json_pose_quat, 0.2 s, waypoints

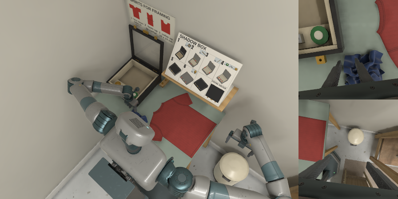R 480 -376 279, 0 0 -100, 1 -100 0, 128. L 360 398 61, 0 0 -100, 0 -100 0, 46. Base. Camera -76 -301 1565, 33 37 -87, 63 -77 -9
{"right": {"position": [0.480, -0.376, 0.279], "rotation": [0.001, 1.000, 0.006, -0.001], "gripper": 0.128}, "left": {"position": [0.360, 0.398, 0.061], "rotation": [0.000, 1.000, 0.001, 0.001], "gripper": 0.046}, "base": [0.000, 0.000, 0.000]}

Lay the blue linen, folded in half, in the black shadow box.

{"left": {"position": [0.359, 0.398, 0.055]}}
